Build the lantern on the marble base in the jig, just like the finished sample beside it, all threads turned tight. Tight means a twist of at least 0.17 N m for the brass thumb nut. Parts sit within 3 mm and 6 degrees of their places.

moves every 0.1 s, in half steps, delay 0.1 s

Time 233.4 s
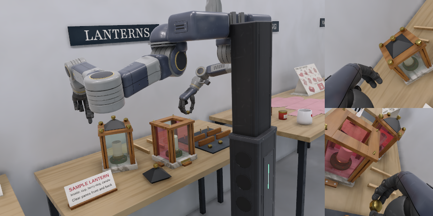C513 R527594621500600500407500464017t515531624i524563625m506564625r490543556l478542551e623530609 L420565510500600500527500404062t515492625i524415625m506415626r490460566l479461560e461524416

R430456434500492500500e448476543
R430458434500490500500e441474544
R433458432500490502500e432476541
R433460432500490502500e426478538
R431464430500490502500e416476537
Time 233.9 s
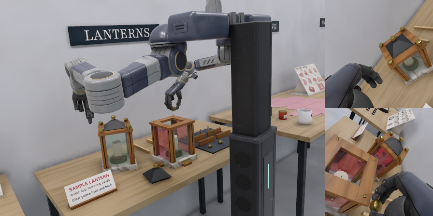C513 R507583602500600500410500456017t515531624i524563625m506564625r490543556l478542551e608523620 L420565510500600500527500404062t515492625i524415625m506415626r490460566l479461560e461524416

R431466432500490502500
R433472432500490500500
R436480437500492500500
R447490446500494502500e424490510
R459500458500494502500e437494503
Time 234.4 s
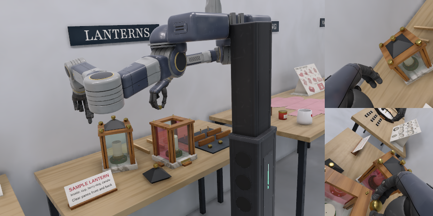C513 R488576584500600500415500448017t515531624i524563625m506564625r490543556l478542551e583518628 L420565510500600500527500404062t515492625i524415625m506415626r490460566l479461560e461525416

R472512470
R479520477500496500500
R488524486m500494498
R495524493
R500516498
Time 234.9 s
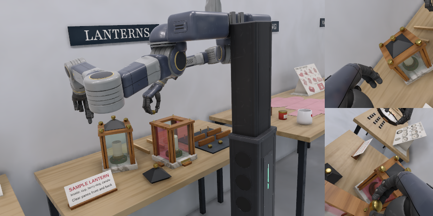C513 R481580578500600500417500445017t515531624i524563625m507564625r490543556l478542551e571519628 L420565510500600500527500404062t515492625i524415625m506415626r490460566l479461560e461524416

R502504498500500502500
hold
hold
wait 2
R504500501
R506500501
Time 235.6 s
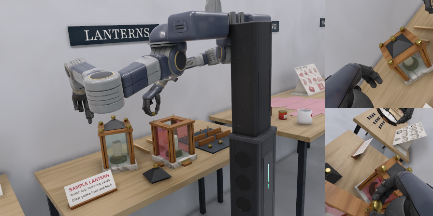C513 R481582577499600500417499445017t515531624i524563625m507563625r490543556l478542551e570520628 L420565510500600500527500404062t515492625i524415625m506415626r490460566l479461560e461524416

hold
hold
hold
R502508498503500508500
R502516498506500515500
R502516498505500511500e508508499
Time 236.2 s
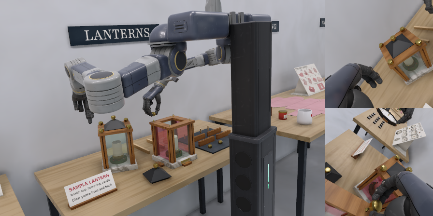C513 R481583577497600501417498445017t515531624i524563625m507563625r490543556l478542551e572521628 L420565510500600500527500404062t515492625i524415625m506415626r490460566l479461560e461524416

R504512501e502500500
R502508500
hold
hold
Rt502510498
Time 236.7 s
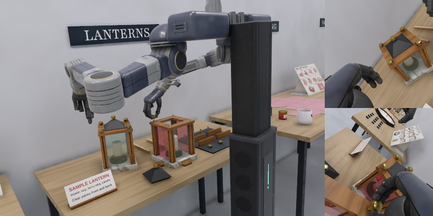C513 R481586578492600503417495445017t515531624i524563625m507563625r490543556l478542551e573522628 L420565510500600500527500404062t515492625i524415625m506415626r490460566l479461560e461524416

R504498499
R504500499
R504502501
R504506501
R502508500
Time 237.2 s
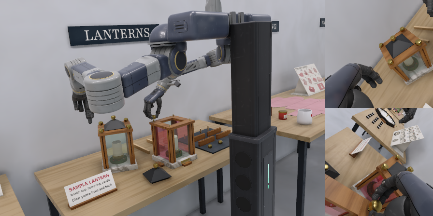C513 R481586577492600503417495445017t516531624i524563625m507563625r490543556l478542551e573523628 L420565510500600500527500404062t515492625i524415625m506415626r490460566l479461560e461524416

R502508498
R502508498
R504510499
R504508501
R502504500
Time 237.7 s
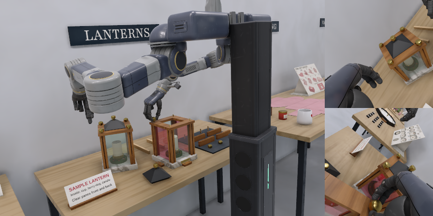C513 R481589577492600503417495445017t516531624i524563625m507563625r490543556l478542551e573524628 L420565510500600500527500404062t515492625i524415625m506415626r490460566l479461560e461524416

hold
hold
R504502499500522500500t500515495i498493498m499492496
R504502499500544500500t500516495i498492498
R504502499500558500500m499491496
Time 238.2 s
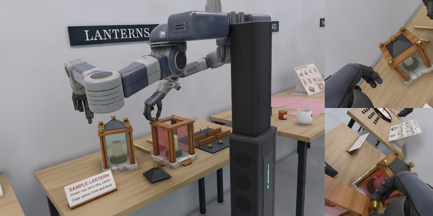C513 R481589577493600504411495454016t515532624i524563625m506563624r490543556l478542551e573524628 L420565510500600500527500404062t515492625i524415625m506415626r490460566l479461560e461524416

R502500498500568500500
R502500500500570500500
R502500500500564502500
R502498500502556502500
R502498500502534500500
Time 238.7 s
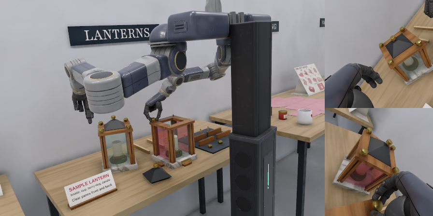C513 R481589577496600507401495512016t514532624i523563625m505563624r490543556l478542551e571540623 L420565510500600500527500404062t515492625i524415625m506415626r490460566l479461560e461524416

hold
hold
R504500503t502511496i499494498m500494497 Lt500497500i500504500m500504500
Rt501504499i500498499m500498499 Lt500489500i500512500m500512500
Rt500499500i500501500m500501500 Lt500489500i500512500m500512500
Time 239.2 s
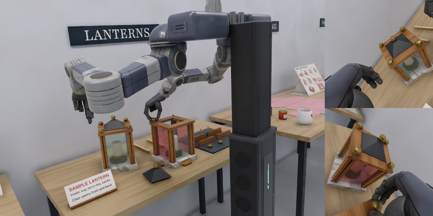C513 R481589577496600508402495521016t515532624i524563625m505563624r490543556l478542551e567544621 L420565510500600500527500404058t515490625i524417625m506417626r490460566l479461560e461524416

Rt499498500i500502500m500502500 Lt500490500i500511500m500511500
Rt499497500i499503500m500503500 Lt500496500i500505500
Rt500496500i499504500m500504500 Lt500496500i500503500
Rt500494500i500506500m500505500r500498504l500498503 Lt500499500
R502498498m501503501r500499504l500499503 Lt500495499i499503500m500503499r500500499
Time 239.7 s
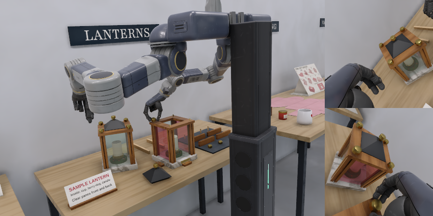C513 R481590578497600508402495521026t514527624i523568625m505568624r490543556l478542551e568544621 L420565510500600500527500404033t515478625i524430625m506431626r490460566l479461560e461524416

Rm501502501r500498507l501498506 Lt500497500i499500500m500500499r500499500
Rl501500504 Li500499500m500499500r500499500
Ri500499500r500500503l500500503 Lr500500501
Ri500499500r500500502l500500502
Rr500500502 L506498503
L516500514500496500500
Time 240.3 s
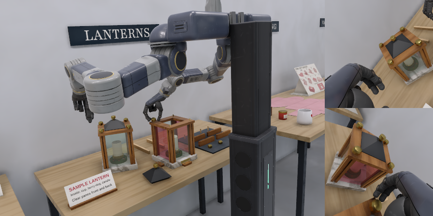C513 R481589577497600508402495521032t514523624i524571625m506570625r490541564l478540558e567544621 L420565510500600500527500404030t515475625i524430626m506431625r490460566l479461560e461524416

R502498500r500500501l500499501 L528504528500492500500
R504488501 L544508546500488500500
R504478501e495484507 L558510561500484502500
R502466500l501500500e491478509 L565510568500482502500
R504460501500498500500e493478509 L569512572500482500500
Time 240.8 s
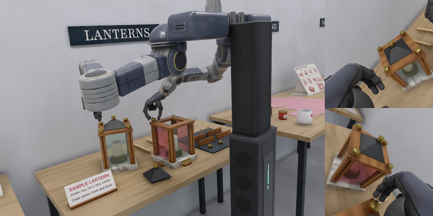C513 R481587577496600508402495521032t514523624i524570625m506570625r490540566l478539559e567543622 L429566519500600500535500406030t515475625i524430626m506431625r490460567l479461560e456523419

R514470502498494500500 L571512574500480500500
R525482506498486500500 L571512574500480500500
R541490512498476500500 L571512574502480500500
R556496516498468500500 L571512574502480500500e440520629
R562500517498464500500 L573512575500478500500e447516648
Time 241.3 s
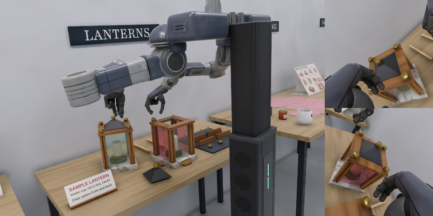C513 R486580579496600506401496511032t514523624i524570625m506570625r490540566l479539559e574537624 L447570540500600500551500414030t515475625i524430626m506431625r490460567l479461560e438525442

R564502517498464500500 L573514575500478500500e464520659
R562506517498464498500 L571514574500480500500e484522659
R562506517500462498500 L569514574500482500500e503516656
R560506516500462498500 L567516572500482500500e520518646
R561508514498464498500 L565518568500482500500e532518632
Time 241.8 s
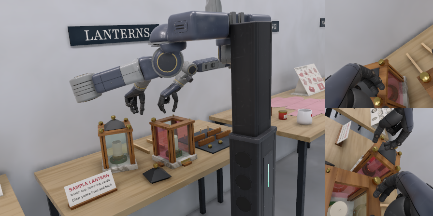C513 R503581584495600504403496476032t514523624i524570625m506570625r490540566l479539559e600525623 L466574561500600500567500426030t515475625i524430626m506431625r490460567l479461560e430530483

R561508514498464498500 L561520559500484500500e538516608
R561508514498462498500 L550518547502486500500e537514582
R559508514498462498500 L534518533502490500500e527512552
R557510512500462498500 L520518519
R555512512500464498500 L509510507500498500500
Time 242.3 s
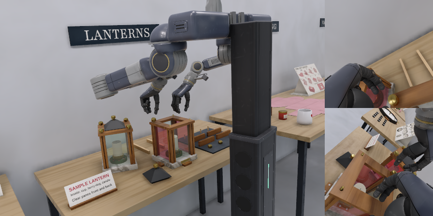C513 R519584589496600501417497445032t514523624i524570625m506570625r490540566l479539559e616519616 L480580576500600500577500436030t515475625i524430626m506431625r490460567l479461560e440534511

R555516512500464498500
R555520512500464498500
R555524514500466498500
R553532513500466498500
R553538513501466496500e502502498
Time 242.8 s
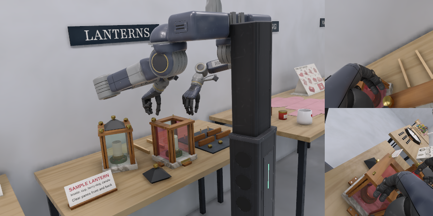C513 R535589593497600500440498420032t514523624i524570625m506570625r490540566l479539559e624524609 L481581578500600500577500437030t515475625i524430626m506431625r490460567l479461560e441535512

R549544511501470496500
R545550510502472498500
R541558508502474498500
R537564507500476498500
R529574506500480498500e485526506
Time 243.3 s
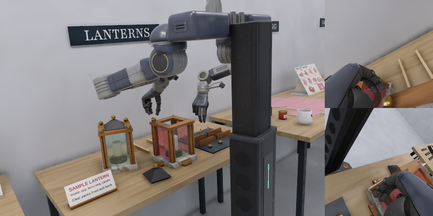C513 R548602597499600500464499407032t514523624i524570625m506570625r490540566l479539559e625527607 L481581578500600500577500437030t515475625i524430626m506431625r490460567l479461560e441535512

R524582505502484498500e483530506
R518580504502490498500e484536502
R512574502500494500500e482538500
R506560499500496500500e484532500
R503544496e486524500
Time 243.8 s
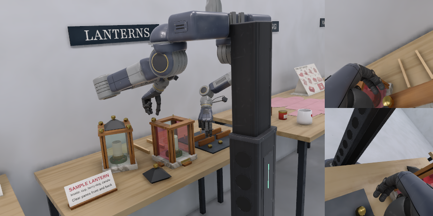C513 R554624599500600499477499403032t514523624i524570625m506570625r490540566l479539559e621537608 L481581578500600500577500437030t515475625i524430626m506431625r490460567l479461560e441535512

R501522496
hold
hold
hold
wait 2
R496498497 L497498495
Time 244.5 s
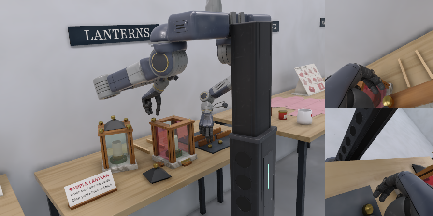C513 R555630599500600500478500402032t514523624i524570625m506570625r490540566l479539559e619540608 L481581578500600500577500437030t515475625i524430626m506431625r490460567l479461560e441535512

hold
L499500496
L501500496
hold
R500502498 L501500496
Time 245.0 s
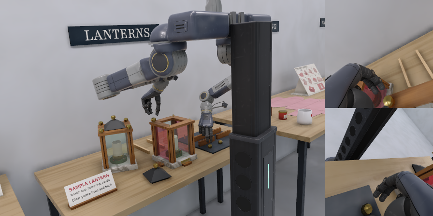C513 R554630599500600500478500402032t514523624i524570625m506570625r490540566l479539559e619540608 L481581577500600500577500437030t515475625i524430626m506431625r490460567l479461560e441535512

R503514496 L499512496
R503528496 L499524496
R500532498 L499528496
R500530498 L501526496
R500524498 L501522496
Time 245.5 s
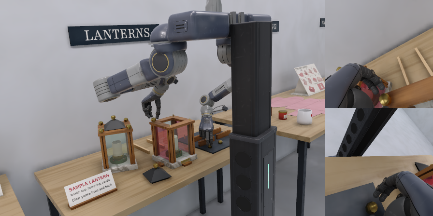C513 R554636599500600500478500402032t514523624i524570625m506570625r490540566l479539559e618543607 L481586577499600500577500437030t515475625i524430626m506431625r490460567l479461560e441537511

R501518496 L501516496
L498508498
R500502498 L500502498
hold
hold
Rt501503500i500496500m500496500
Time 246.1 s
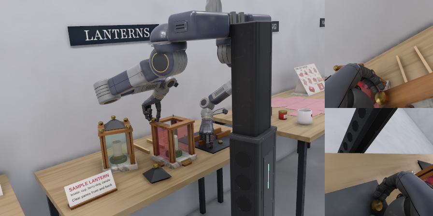C513 R554640599500600500478500402032t514523624i524570625m506570625r490540566l479539559e616546606 L481589577499600500577500437030t515475625i524430626m506431625r490460567l479461560e441539510

Rt501504500i500495500m500495500
R501498496i500495500m500495500
Rt500503501i500495500m500495500
Rt500503501i500495500m500495500
Rt500504500i500494500m500495500
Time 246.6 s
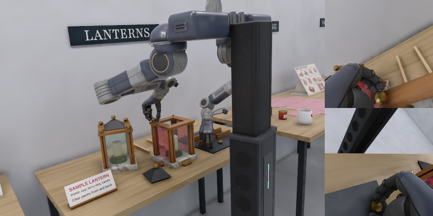C513 R554640598500600500478500402021t515527625i524564626m506564626r490540566l479539559e616546606 L481589577500600500577500437030t515475625i524430626m506431625r490460567l479461560e441539510

Rt500502500i500499500m500499500
Rt500507498i499498499m500498499
Rt501511497i499496498m500496498r500500497l500500498
Rt501513496i499494498m500495497
R500496498r500500497l501500497
R498478498i499493498m499494498r500500497
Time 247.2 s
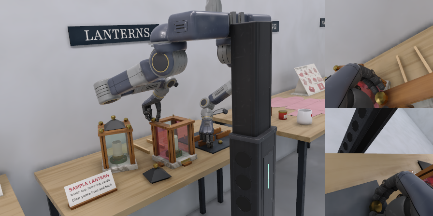C513 R554640598500600500478500402018t515530624i524562625m507562625r490540563l479539558e616546606 L481589577500600500577500437030t515475625i524430626m506431625r490460567l479461560e441539510

R496456497502498500500l501501498e507474511
R488438496500492500500r500500497l500500498e501464520
R476424497500486500500e488462529
R462416497500478500500r500501497l500500498e473462537
R452414495500472500500e456462544
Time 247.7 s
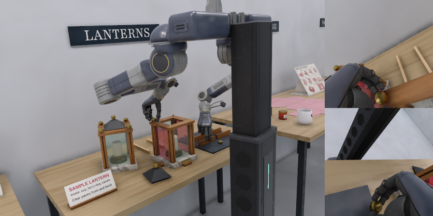C513 R552627598500600500484500401017t515530624i524562625m506562625r490540560l479539554e617539610 L481589577499600500577500437030t515475625i524430626m506431625r490460567l479461560e441539510

R444416496500468500500
R440420496500464500500r499501498l500501498
R440426496500464500500
R438430496500464500500e414468539
R438434497500464500500r500502499l500501499
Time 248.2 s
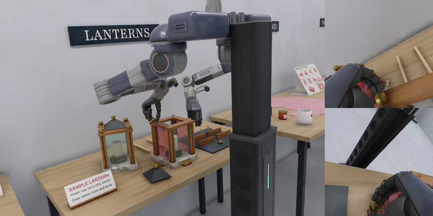C513 R536605598500600500515500401017t515530624i524562625m506562625r490542556l478541551e601530622 L481589577499600500577500437030t515475625i524430626m506431625r490460567l479461560e441539510

R438436497500464500500
R440438496500464500500
R440442496500464500500e408468512
R440446496500464500500 Le496494499
R440452496500466500500
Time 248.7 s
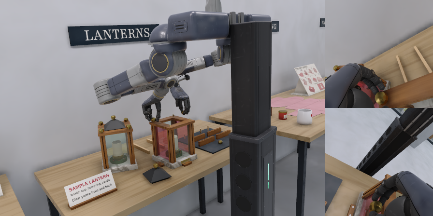C513 R519587598500600500548500412017t515530624i524562625m506562625r490543556l478542551e576521628 L481589577499600500577500437030t515475625i524430626m506431625r490460567l479461560e441539510

R450468495500472500500
R464484497500478500500
R476500499502484500500
R486512498502490500500
R496512497
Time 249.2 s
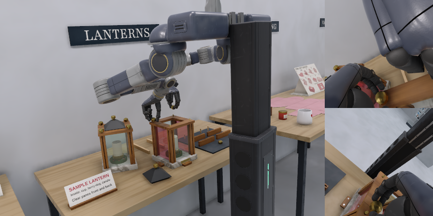C513 R507580598500600500568500427017t515530624i524562625m506562625r490543556l478542550e559517627 L481589577500600500577500437030t515475625i524430626m506431625r490460567l479461560e441539510

hold
hold
hold
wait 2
R501502496
R503506496
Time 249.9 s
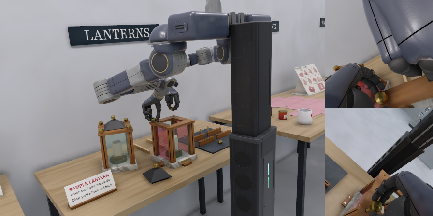C513 R506582598500600500570500428017t515530624i524562625m506562625r490543556l478542550e558518626 L481589577500600500577500437030t515475625i524430626m506431625r490460567l479461560e441539510

R503508496t500511497i499493498
R503508496
R501508496
R500508498
R500508498
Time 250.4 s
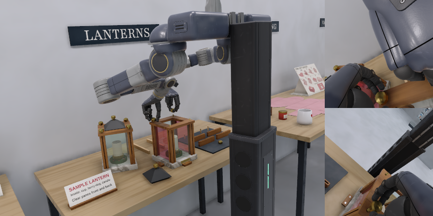C513 R506584597500600500569500428017t515530624i524562625m506562625r490543556l478542550e558520626 L481589577500600500577500437030t515475625i524430626m506431625r490460567l479461560e441539510

R502508498e496498499
R502508498
R500508498
R500508498
R500508498
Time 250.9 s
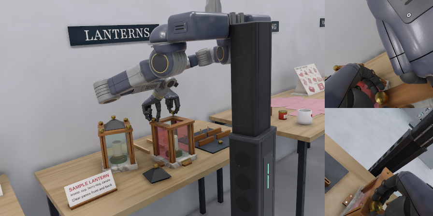C513 R506587597500600500569500428017t515530624i524562625m506562625r490543556l478542550e557520626 L481589577500600500577500437030t515475625i524430626m506431625r490460567l479461560e441539510

R501508496
R501508496
hold
R500500498
hold
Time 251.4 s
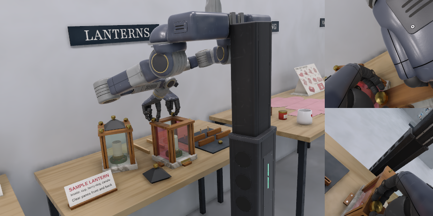C513 R506589597500600500569500428017t515530624i524562625m506561625r490543556l478542550e557522626 L481589577500600500577500437030t515475625i524430626m506431625r490460567l479461560e441539510

hold
Rt501516496i498491497m500492497 L500498498500502500500t500493500i500505500m500505500
Rt501517495i498490497m500492496
R501500496500502502500 Lt500494500i500506500m500505500
L500500498500502500500t500499500i500506500m500505500
R500500498500502500500 Li500501500m500503500
R500500498500504500500 L501500496500504500500t501491498i499503499m500502499r500500499l500500499
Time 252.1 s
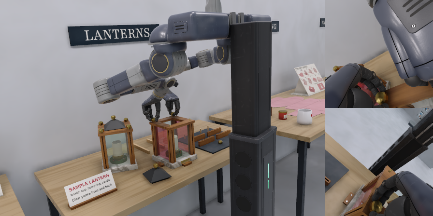C513 R506589597500600500569500428016t515530624i523561625m506561625r490543556l478542550e558522626 L481589577500600500577500436020t515470625i524436626m506436626r490460567l479461560e441538510

R500500498500506500500 L503500496500506498500t501484495i499505498m500504497r500500497l500500497
R501500496500516500500 L501500496502514500500t502480493i499509497m500507496
R499500496500548500500e536506505 L500500498502546500500m500508497r500500497l501500497e473478458
R499500496500578500500 L500498498500576500500t501483494r500500497
R499500496500592500500e582516507 L500498498500590500500t501484495m500506498r500500497l501500498e460454424
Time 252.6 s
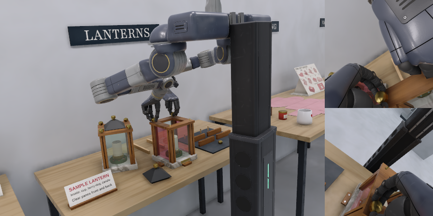C513 R506589597500600500554500416016t514530624i524561625m506561625r490543556l478542550e562523627 L481589577500600500564500423017t515468624i524436625m506437625r490460563l479461557e438536505

R498500498500594502500 L500498498500592498500t501488496i499507498m500505498r500500497l500500498
R498500498500588502500e585510498 L500498498500584498500r500500497l500500498e475440448
R498500498500582500500 L503500496500578498500t501486496i498508498m500506498l500500498e483426475
R496500497500574500500 L503498496502572498500t502484495r500499498l500499498e492422497
R496500497500564502500 L500498498502562500500t502486496
